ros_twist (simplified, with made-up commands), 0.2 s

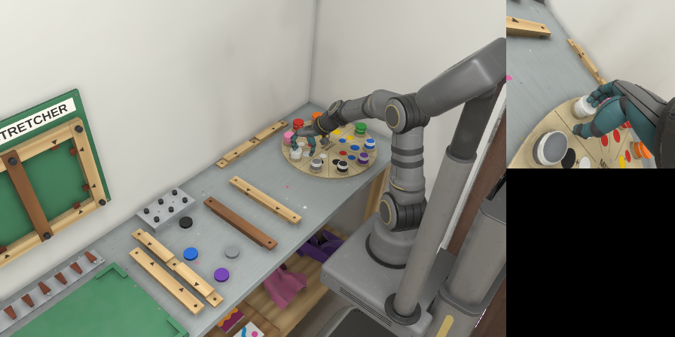R 480 -122 50, 3 0 -100, 99 17 3, 46, tips 13 9 105, 18 68 105, 3 68 104. Base. Camera -224 878 1019, 52 -55 -65, -74 -68 -1

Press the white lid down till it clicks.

twist: {linear: {x: 0.001, y: -0.001, z: 0.004}, angular: {x: 0.00, y: 0.00, z: 0.00}}
gripper: {position: 0.048}
thumb: {thumb_x: 0.000, thumb_y: 0.000, thumb_z: 0.000}
index: {index_x: 0.000, index_y: 0.005, index_z: 0.000}
middle: {middle_x: 0.000, middle_y: 0.006, middle_z: 0.004}
cmd_vel: {linear: {x: 0.000, y: 0.000}, angular: {z: 0.00}}
